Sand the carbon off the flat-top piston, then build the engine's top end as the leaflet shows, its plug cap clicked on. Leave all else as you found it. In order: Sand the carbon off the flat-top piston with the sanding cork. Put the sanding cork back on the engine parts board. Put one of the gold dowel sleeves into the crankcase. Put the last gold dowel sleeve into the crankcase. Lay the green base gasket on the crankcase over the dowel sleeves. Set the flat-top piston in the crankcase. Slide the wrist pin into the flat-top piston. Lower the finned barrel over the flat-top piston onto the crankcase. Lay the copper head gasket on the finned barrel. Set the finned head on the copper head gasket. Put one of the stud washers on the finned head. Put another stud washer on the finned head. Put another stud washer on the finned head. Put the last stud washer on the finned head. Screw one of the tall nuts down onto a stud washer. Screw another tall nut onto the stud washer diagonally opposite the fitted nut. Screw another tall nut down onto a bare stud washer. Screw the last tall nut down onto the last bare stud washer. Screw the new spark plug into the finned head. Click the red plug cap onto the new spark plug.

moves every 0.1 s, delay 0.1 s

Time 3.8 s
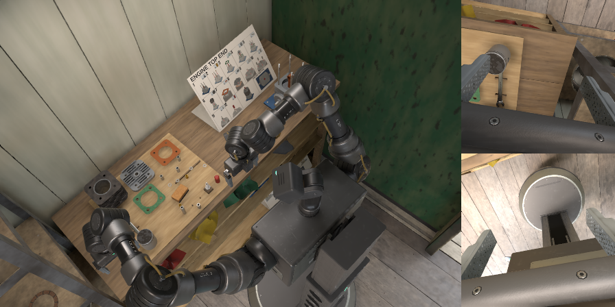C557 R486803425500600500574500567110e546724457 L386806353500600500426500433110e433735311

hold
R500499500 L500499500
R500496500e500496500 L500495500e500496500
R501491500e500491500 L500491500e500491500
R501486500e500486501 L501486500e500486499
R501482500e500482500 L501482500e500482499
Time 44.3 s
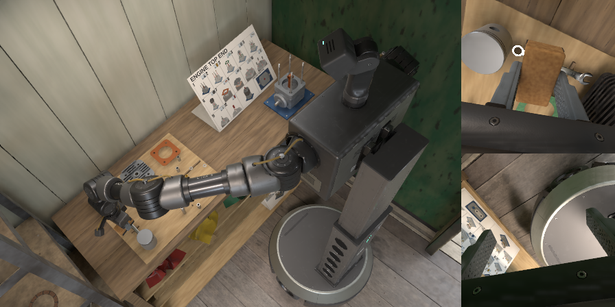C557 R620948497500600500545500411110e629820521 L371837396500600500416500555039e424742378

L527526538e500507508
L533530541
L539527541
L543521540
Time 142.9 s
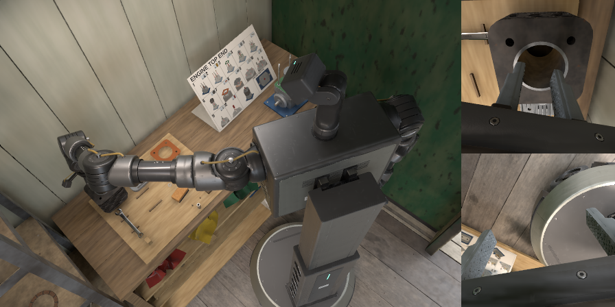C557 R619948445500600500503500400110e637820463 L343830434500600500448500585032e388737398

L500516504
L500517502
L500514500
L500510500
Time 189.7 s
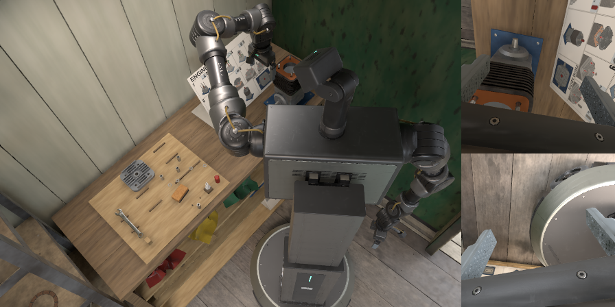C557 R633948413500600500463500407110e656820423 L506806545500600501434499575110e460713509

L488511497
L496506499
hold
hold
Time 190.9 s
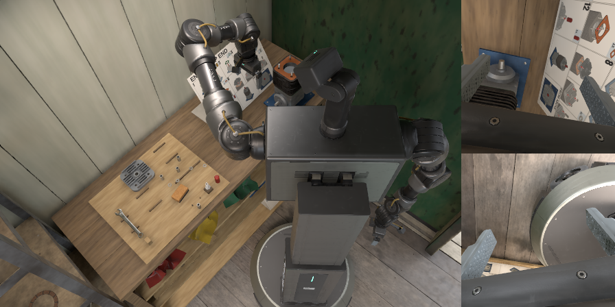C557 R631949421500600500472500404110e654820433 L488810538500600500428500569110e448715499

L497500499 B500500560
B500500553
B500500537
B500500518
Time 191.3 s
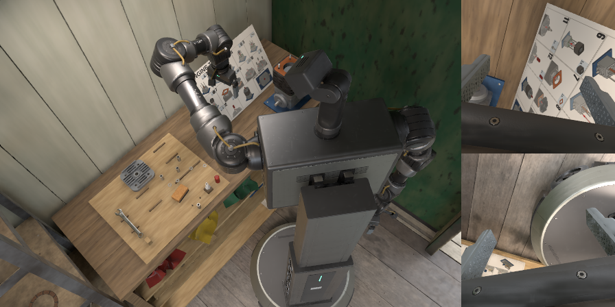C557 R626948433500600500487500401110e647820448 L466810527500600500418500557110e433715482

L503500501
R501500499
L501500501
hold
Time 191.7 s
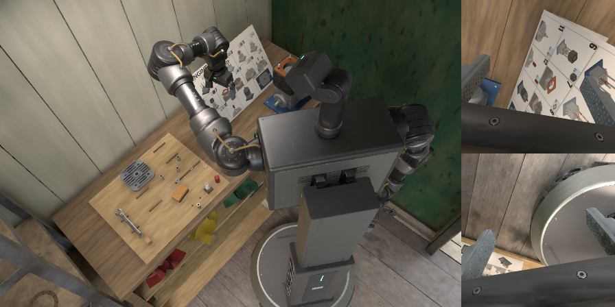C557 R626948434500600500488500401110e646820449 L466810527500600500418500557110e432715482

hold
L495492498500500500460
L488486496500501500460
L473494491500501500460
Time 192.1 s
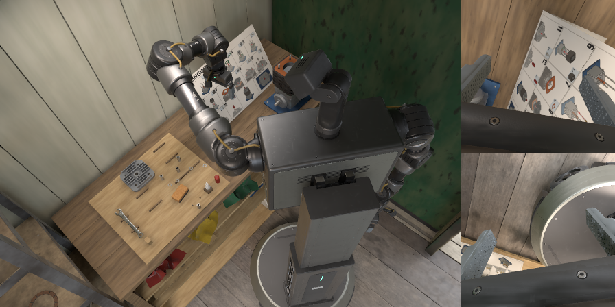C557 R626948433500600500488500401110e646820449 L464807526500600500418500557093e431713480

L458508485500501500460
L449520480500502500460
L447525479500502500460e465512474
L448527477500502500463e465518472
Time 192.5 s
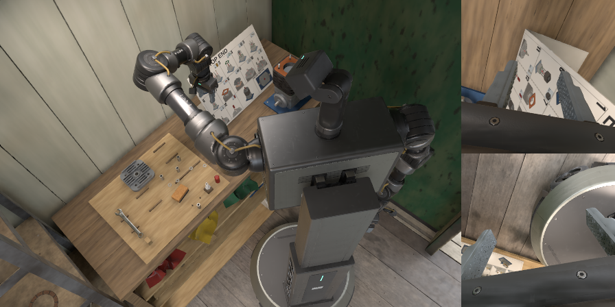C557 R626948433500600500488500401110e647820449 L445814518500600500419500559035e418717470

L449527476500502500500e465524470
L450526475500503500500
L450525474500503500500e470523467
L449525471
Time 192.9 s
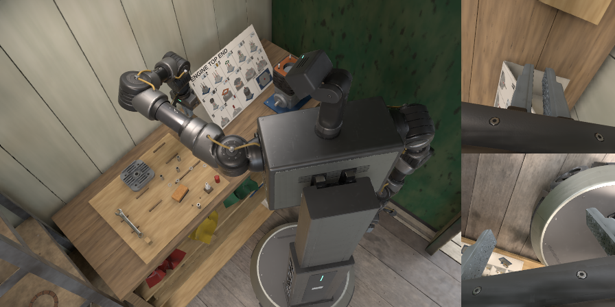C557 R626948433500600500488500401110e646820449 L425824507501600500422501562013e405726457

L449523470500502501500
L450520470500503501500e477516464
L451518469500503500500e480517463
L450518466500502500500e482512463
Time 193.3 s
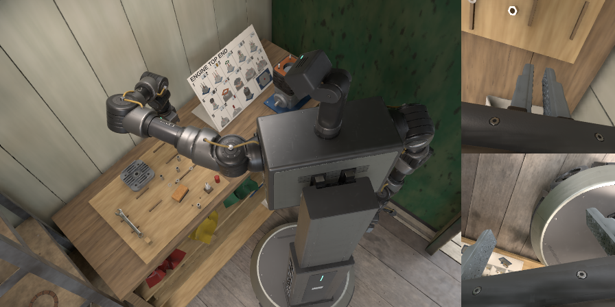C557 R626948433500600500488500401110e646820448 L405833494500600500424501565013e396733442

L450517465500502500500e486509465
L451514465501502500500e486511463
L452513463500502501500e489512464
L452513461500502501500e491508467
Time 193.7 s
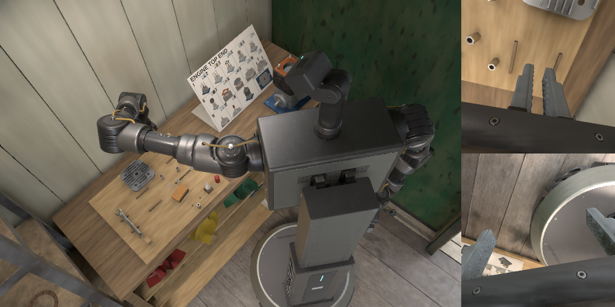C557 R626948433500600500488500401110e647820449 L385840478500600500426500567013e391738427

L455514462500503500500
L463518467
L471521473500501501500
L482521483500501501500
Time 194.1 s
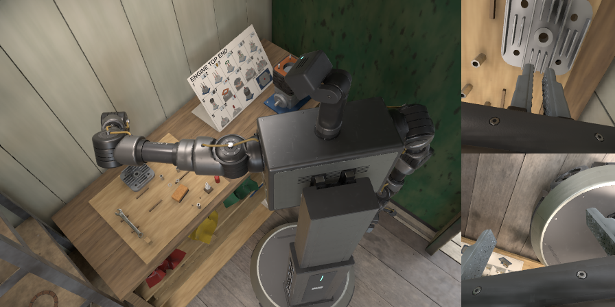C557 R626948433500600500488500401110e646820449 L370847464501600500428501569013e389741418

L492518493
L499511499
hold
hold
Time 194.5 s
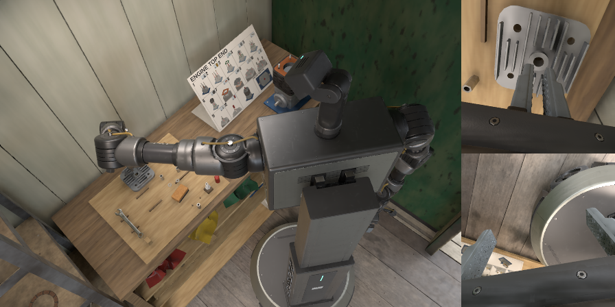C557 R626948433500600500488500401110e646820449 L368852462500600500428500570013e389743419

hold
hold
L500506500
L500512499
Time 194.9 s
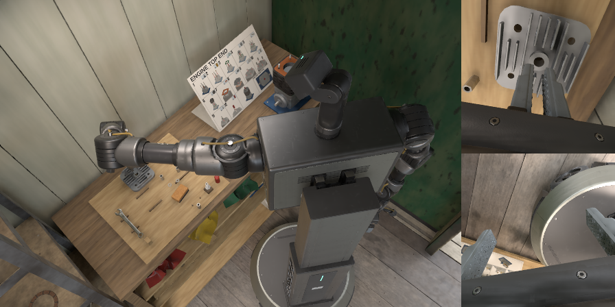C557 R626948433500600500488500401110e646820449 L368853462500600500428500570013e389743419

L500515499
L500514499
L500511500
L500507500
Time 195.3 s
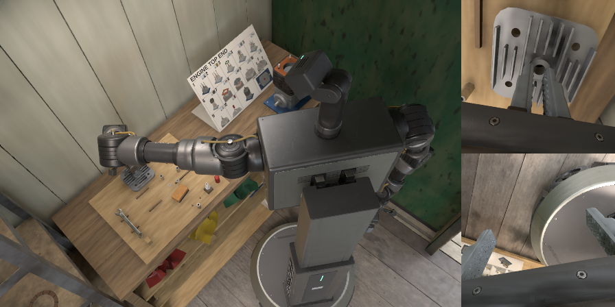C557 R626948433500600500488500401110e646820449 L368858462500600500428500570013e390746422

L500503500
L500501500
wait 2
L500500500500500500516
L500501500
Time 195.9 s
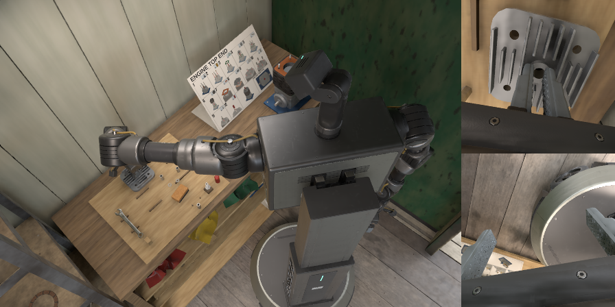C557 R626948433500600500488500401110e646820449 L368859462500600500428500570013e390746423

hold
hold
hold
L501499500
L501490500500501500500
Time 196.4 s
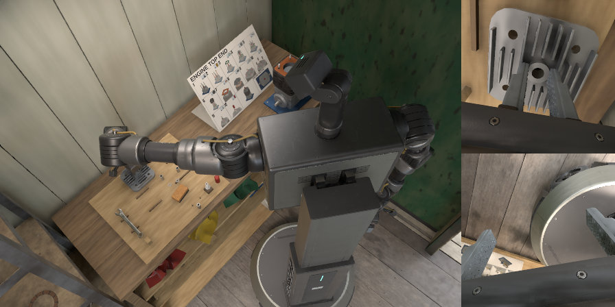C557 R626948433500600500488500401110e646820449 L368859462500600500428500570024e390746422

L503478500500503500500
L512463503500508500500
L523454505500512500500
L536452509500516500500
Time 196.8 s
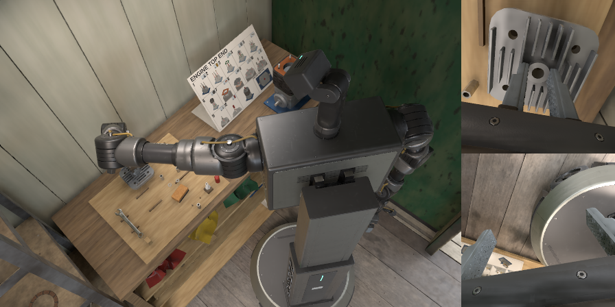C557 R626948433500600500488500401110e646820449 L370850462500600500434500575024e389741416

L544456510500518500500
L549459512500520500500
L550461512500521500500
L551463512500522499500
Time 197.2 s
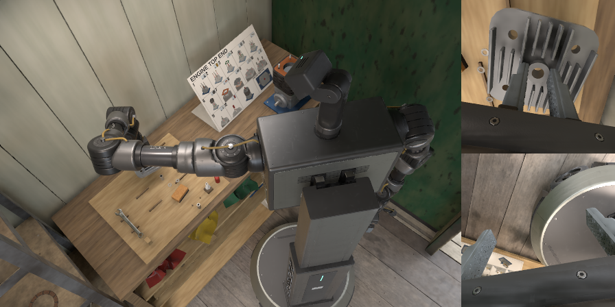C557 R626948433500600500488500401110e646820449 L388832467499600500455500589024e388736413

L552463512500523499500
L552463512500523500500
L552463513500523500500e504479523
L552462513500523499500e509470530
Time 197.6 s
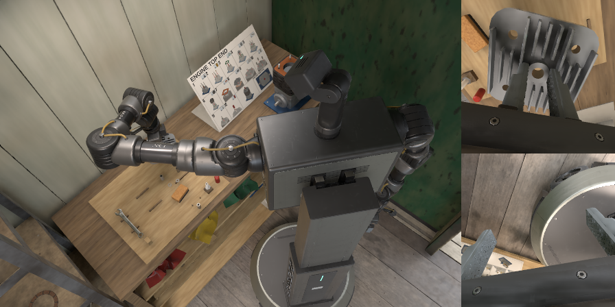C557 R626948433500600500488500401110e646820449 L408818473499600500486500599024e389731420

L551461512500523499500e511463530
L551460511500522500500e515462533
L551460511500522500500e520457534
L551460511500521500500e522459533
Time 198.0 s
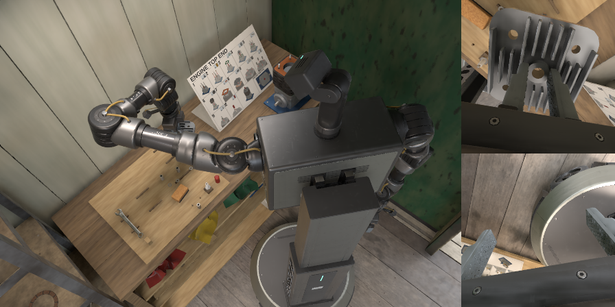C557 R626948434500600500488500401110e646820449 L428803478499600500518500598024e395716433

L549461511500519499500e526458530
L545464509499516499500e527459526
L539470508500513500500e526465522
L530480506500509500500e520478517
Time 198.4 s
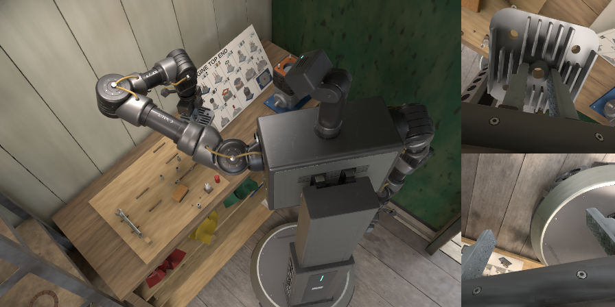C557 R626948434500600500488500401110e646820449 L446788483500600500542500591024e405700445

L520490505500506500500e513488512
L510496502
L504498501
hold
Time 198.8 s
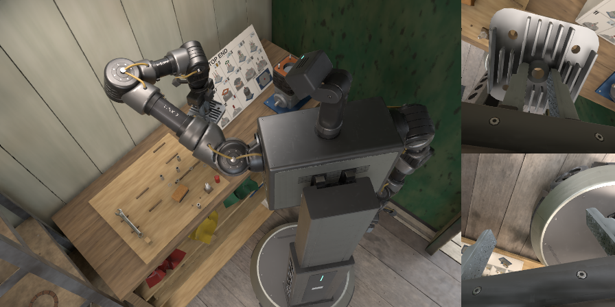C557 R626948434500600500488500401110e647820449 L453785485499600500548500588024e408697448

hold
hold
B500500495
B500500486
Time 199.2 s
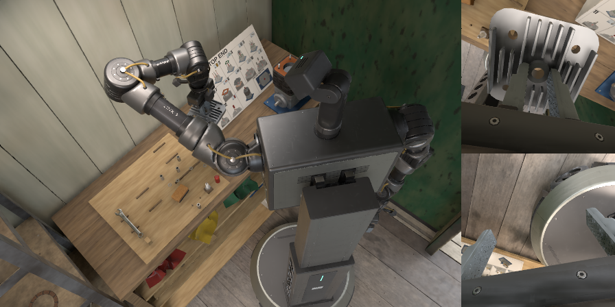C557 R626948433500600500488500401110e647820449 L454785485500600500548500588024e408697449

B499500475
L501498500500501500500 B499500465
R501500499 L502498500 B498500456
B498500448
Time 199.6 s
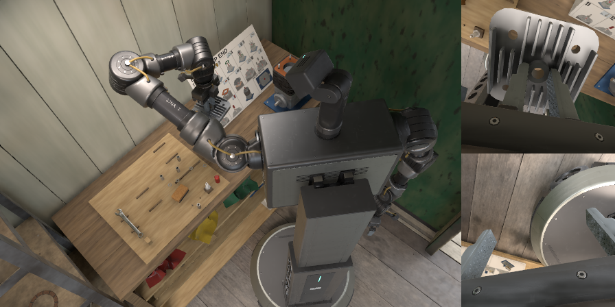C557 R629948427500600500480500402110e651820439 L461785492500600500556500583024e414697462

L502498500 B498500440
B498500434
B497500427
L501498500 B497500423
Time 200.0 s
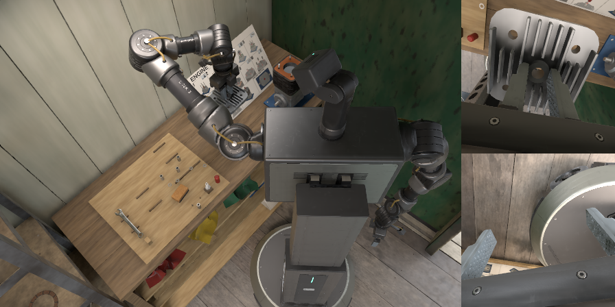C557 R633948411500600500463500407110e658820417 L480785506500600500570500572024e429697485

B497500420
R500500499 B498500418
B497500416
B497500417
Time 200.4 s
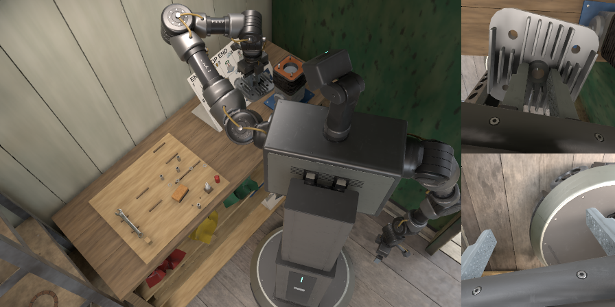C557 R634948390500600500442500419110e660820390 L508785518500600500585500553024e454697510

B497500419
B498500423
B498500426
B497500432
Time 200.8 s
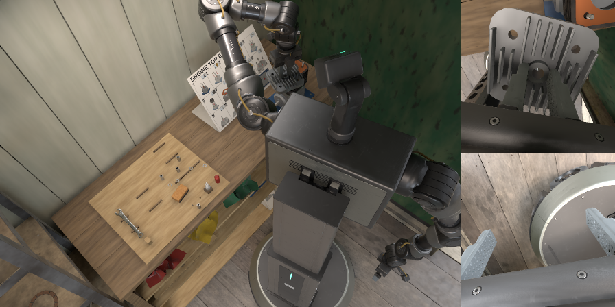C557 R631948369500600500425500434110e656820364 L538785523500600500595500532024e483697528

B497500439
R500500500 B498500448
L498497499 B499500456
B499500465
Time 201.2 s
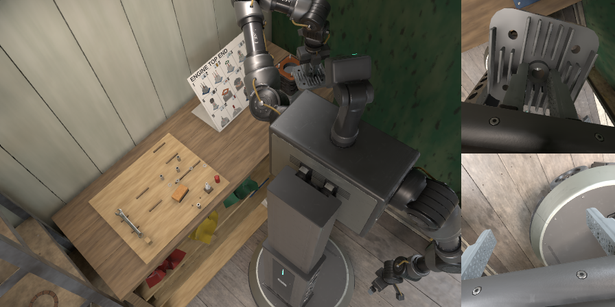C557 R625948355500600500414500448110e649820346 L560785522500600500599500515024e505697536

B499500475
B499500485
R500500501 L498498500 B501500495
B510500500
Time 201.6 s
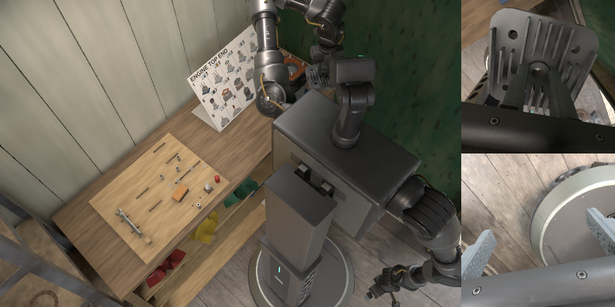C557 R622948350500600500411500454110e647820341 L568785521500600500600500509024e512697538

B524500501
B539500501
R503501501 B550500502
B558500502
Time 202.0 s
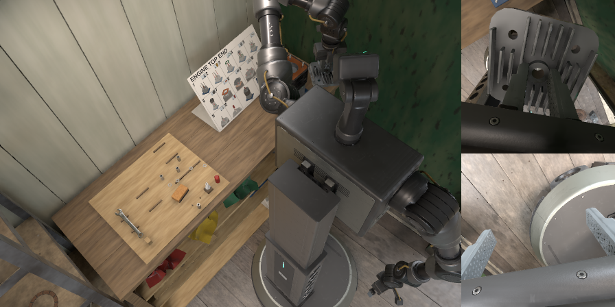C557 R628948355501600500411501454110e653820347 L573784526500600501600499509024e518697544

B561500501
L499498499 B558500501
B552500501
B541500500
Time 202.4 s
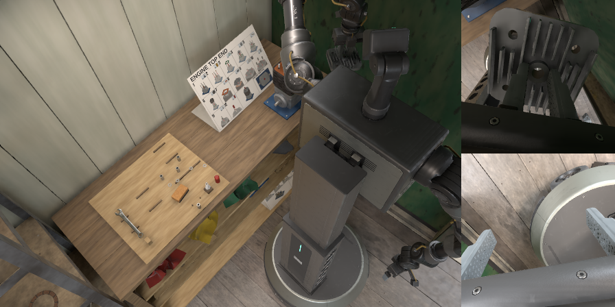C557 R649948375500600500411500454110e675820368 L595785546500600500600500509024e540697564

B529500500
B514500500
B503500504
B499500512
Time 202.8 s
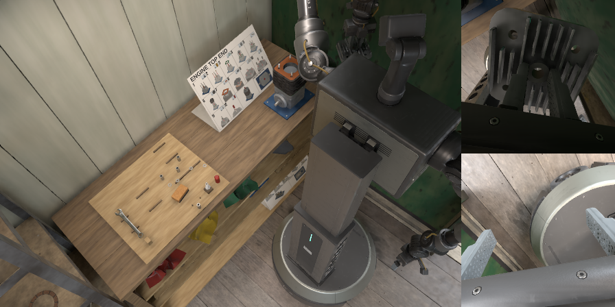C557 R657948382500600499411499454110e681820374 L603786554499600500600501509024e545697569

B500500524
R500500501 B500500535
L501500503 B500500545
R501500502 L500499502500499500500 B500500554
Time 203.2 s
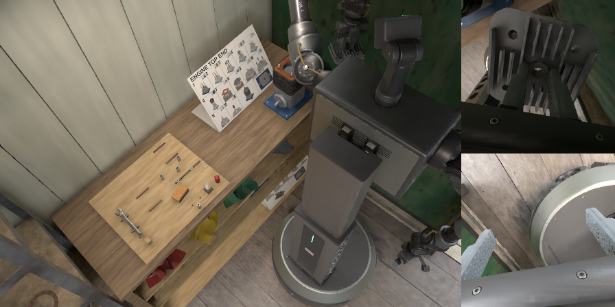C557 R659948386500600500415500448110e684820380 L593785553500600500599500516024e536697567

L497498499 B500500562
B500500569
B500500575
B500500579
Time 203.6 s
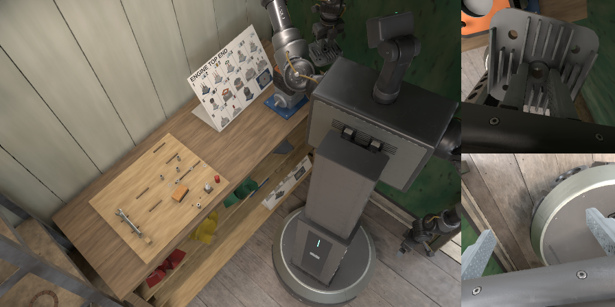C557 R665948403500600500427500432110e691820404 L566785553500600500593500536024e504698552

B500500581
L500498499 B500500581
B500500580
B500500578
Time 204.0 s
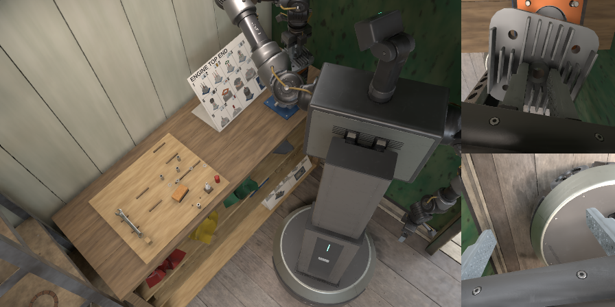C557 R667948423500600500445500416110e693820431 L536785546500600500582500557024e476698530

B500500575
B500500569
B500500562
B500500554
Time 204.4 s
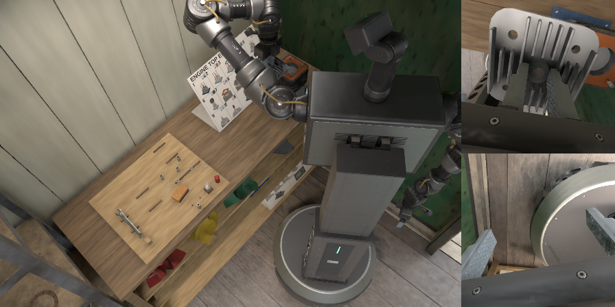C557 R665948441500600500464500407110e689820453 L510785533500600500568500573024e456698505

B500500545
L502498500 B501500535
B501500524
L502498501 B500500513
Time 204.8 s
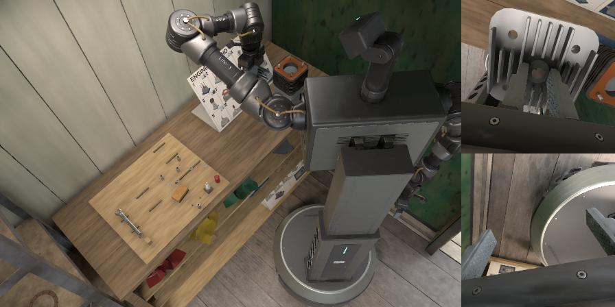C557 R662948451500600500476500403110e685820465 L497785523500600500559500581024e448698491

R501500499 L502498501
hold
hold
hold
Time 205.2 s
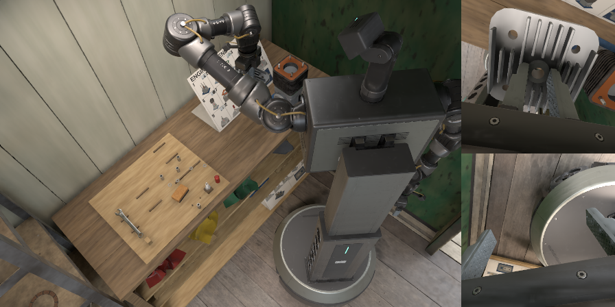C557 R662948452500600500477500403110e685820465 L496785522500600500557500582024e447698490

L500498500
hold
hold
hold
